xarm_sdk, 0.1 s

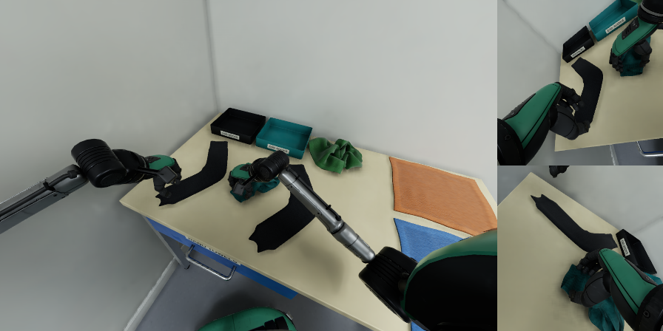R 492 -105 826, 1 0 -100, 87 49 1, 45, tips 15 17 124, 21 77 125, 4 76 125, -12 78 122, -27 79 109. L 479 96 926, 2 1 -100, -90 43 -2, 30, tips 15 -24 124, 21 -70 125, 4 -69 125, -12 -70 121, -28 -72 109. Base. Head -15 40. Camera 122 -22 1331, 68 -20 -71, -26 -97 2
right.set_servo_cartesian([491.8, -105.5, 825.7, 179.6, 0.0, 119.7])
right.set_gripper_position(396)
right.move_thumb(15.0, 16.8, 124.3)
right.move_index(20.9, 76.7, 125.5)
right.move_middle(3.6, 76.3, 125.2)
right.move_ring(-12.0, 78.1, 122.0)
right.move_little(-27.2, 79.1, 109.5)
left.set_servo_cartesian([478.6, 96.1, 926.0, -179.1, 0.7, -115.5])
left.set_gripper_position(269)
left.move_thumb(15.2, -24.0, 124.1)
left.move_index(20.7, -69.5, 125.4)
left.move_middle(4.1, -69.4, 125.3)
left.move_ring(-12.3, -69.8, 121.4)
left.move_little(-27.7, -71.8, 109.2)
base.move(0.0, 0.0, 0.0)
head.move(-15.1, 39.9)

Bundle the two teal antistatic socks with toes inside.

right.set_servo_cartesian([491.0, -105.2, 816.4, 179.5, 0.0, 119.7])
right.set_gripper_position(398)
right.move_thumb(15.2, 17.3, 124.5)
right.move_index(20.9, 75.9, 125.6)
right.move_middle(3.6, 75.6, 124.8)
right.move_ring(-12.1, 78.6, 121.9)
right.move_little(-27.2, 79.8, 109.5)
left.set_servo_cartesian([478.8, 96.2, 926.0, -179.1, 0.7, -115.5])
left.set_gripper_position(265)
left.move_thumb(14.6, -24.4, 124.0)
left.move_middle(4.5, -69.8, 125.5)
left.move_ring(-12.2, -69.4, 121.3)
left.move_little(-27.6, -71.5, 109.4)
base.move(0.1, 0.0, 0.0)
